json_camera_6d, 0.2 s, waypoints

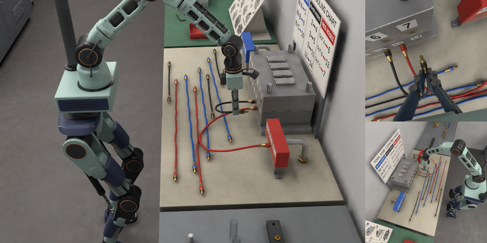R 213 -50 1700, 12 79 60, -3 61 -79, 9. Base. Camera 1095, -3 -79 -61
{"arm": {"position": [0.213, -0.050, 1.700], "rotation": [0.993, -0.077, -0.092, -0.026, 0.607, -0.794], "gripper": 0.009}, "base": [0.000, 0.000, 0.000]}

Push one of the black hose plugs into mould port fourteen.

{"arm": {"position": [0.232, -0.041, 1.714], "rotation": [0.992, -0.112, -0.064, 0.017, 0.602, -0.798], "gripper": 0.000}, "base": [0.000, 0.000, 0.000]}
